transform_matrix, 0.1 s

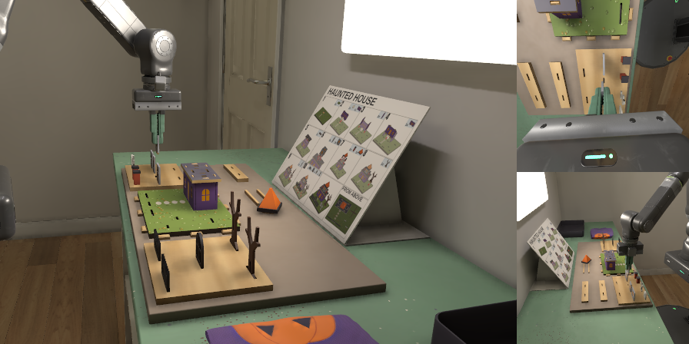R 500 71 127, 0 0 -100, -99 10 0, 3. Base. Camera 165 -1072 366, 46 85 -26, 88 -47 4
matrix: -0.103 -0.995 0.001 0.500 -0.995 0.103 0.002 0.071 -0.003 -0.001 -1.000 0.127; gripper: 0.003
base: 0.000 0.000 0.000

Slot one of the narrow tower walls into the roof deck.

matrix: 0.123 -0.992 0.000 0.505 -0.992 -0.123 0.002 0.037 -0.002 0.000 -1.000 0.140; gripper: 0.000
